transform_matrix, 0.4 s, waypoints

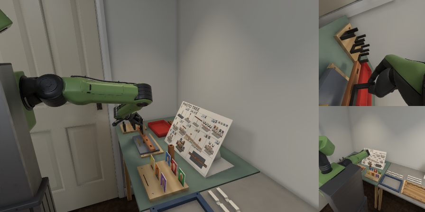R 411 -571 121, 0 -66 -75, 95 -23 20, 0, tips 10 38 124, 18 56 125, 7 43 66, -10 37 58. Base. Camera -651 -320 558, 90 -34 -28, -36 -93 -3
matrix: 0.303 0.953 0.005 0.411 0.718 -0.225 -0.659 -0.571 -0.626 0.203 -0.753 0.121; gripper: 0.000; thumb: 0.010 0.038 0.124; index: 0.018 0.056 0.125; middle: 0.007 0.043 0.066; ring: -0.010 0.037 0.058
base: 0.000 0.000 0.000

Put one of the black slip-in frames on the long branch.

matrix: 0.303 0.953 0.005 0.411 0.718 -0.225 -0.658 -0.570 -0.626 0.203 -0.753 0.120; gripper: 0.009; thumb: 0.012 0.028 0.124; index: 0.017 0.065 0.126; middle: 0.007 0.043 0.068; ring: -0.010 0.038 0.060
